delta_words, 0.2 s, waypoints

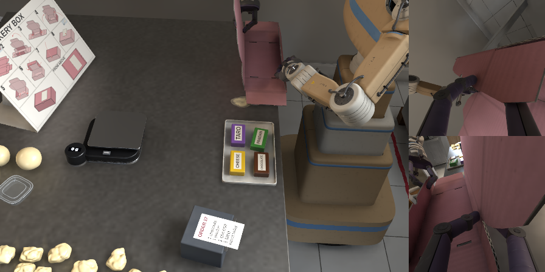R 170 1051 1579, -18 40 -90, -93 23 28, 0, tips 0 -2 144, 0 12 145. L 300 1057 1370, -7 48 87, -67 63 -40, 0, tips 0 10 147, 0 -7 146. Base. Camera 1114, 1 72 69, 100 -2 0

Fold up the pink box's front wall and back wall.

R left 5 down 5 away 2 tipnear 1 cw 3 tipright 6t500515491i500476488 L left 15 down 13 near 1 tipnear 2 ccw 7 tipright 16 close 1t500480490i500531480 B500499500
